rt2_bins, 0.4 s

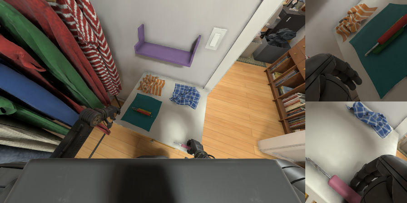R 220 -203 834, 4 13 -99, 96 -26 0, 29, tips 12 19 104, 18 60 105, 3 61 105, -11 61 102, -23 62 92. L 396 247 893, 0 0 -100, -93 38 -1, 29, tips 12 -18 105, 18 -60 105, 3 -60 105, -11 -60 102, -23 -62 92. Base. Head 0 57. Camera 124 25 1498, 54 -1 -84, 0 -100 2

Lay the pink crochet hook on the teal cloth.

0 128 128 128 128 128 128 194 128 132 128 128 124 128 128 124 128 128 124 128 128 125 128 128 128 128 128 128 128 163 128 128 128 128 128 128 128 128 128 128 128 128 128 128 128 128 128 128 128 128
